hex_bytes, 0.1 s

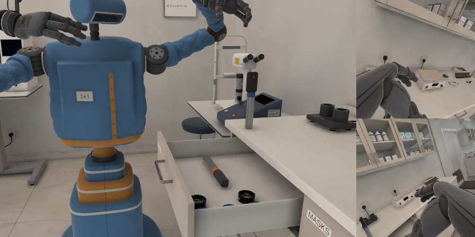R -280 9 822, 77 46 45, 59 -25 -77, 96, tips 17 -13 122, 29 106 124, 6 107 125, -18 107 121. L 185 -58 1045, 8 59 -80, -99 0 -10, 82, tips 17 3 124, 28 -95 125, 6 -96 125, -17 -96 121. Camera 498, 0 28 96, 100 0 0

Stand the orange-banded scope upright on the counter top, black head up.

7FB80280180080080000080080080080080080080080080080080080073D8338D77C377978657D8007D78077FB83480080083980080583A7FF
